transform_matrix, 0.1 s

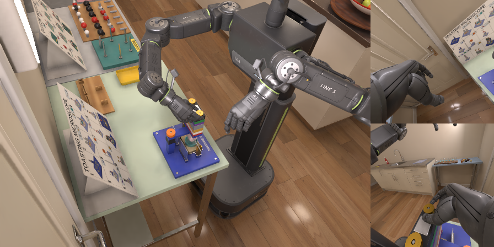R 424 70 244, -75 14 -64, 18 98 0, 16, tips 14 19 105, 13 60 105, 6 36 62, -8 34 55, -18 32 50. L 471 280 420, 0 0 -100, -100 4 0, 33, tips 13 -8 105, 12 -70 105, 5 -37 62, -9 -34 56, -18 -32 50. Base. Camera 926 606 1046, -41 -50 -76, -81 58 6
right matrix: -0.634 0.176 -0.753 0.424 0.112 0.984 0.137 0.070 0.765 0.003 -0.644 0.244; gripper: 0.016; thumb: 0.014 0.019 0.105; index: 0.013 0.060 0.105; middle: 0.006 0.036 0.062; ring: -0.008 0.034 0.055; little: -0.018 0.032 0.050
left matrix: -0.041 -0.999 -0.002 0.471 -0.999 0.041 -0.002 0.280 0.002 0.002 -1.000 0.420; gripper: 0.033; thumb: 0.013 -0.008 0.105; index: 0.012 -0.070 0.105; middle: 0.005 -0.037 0.062; ring: -0.009 -0.034 0.056; little: -0.018 -0.032 0.050
base: 0.000 0.000 0.000

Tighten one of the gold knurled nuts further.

right matrix: -0.620 0.270 -0.737 0.423 0.173 0.963 0.207 0.070 0.766 0.001 -0.643 0.243; gripper: 0.010; thumb: 0.013 0.024 0.105; index: 0.013 0.057 0.106
left matrix: -0.041 -0.999 -0.002 0.471 -0.999 0.041 -0.001 0.280 0.001 0.002 -1.000 0.419; thumb: 0.013 -0.008 0.104; little: -0.017 -0.032 0.049
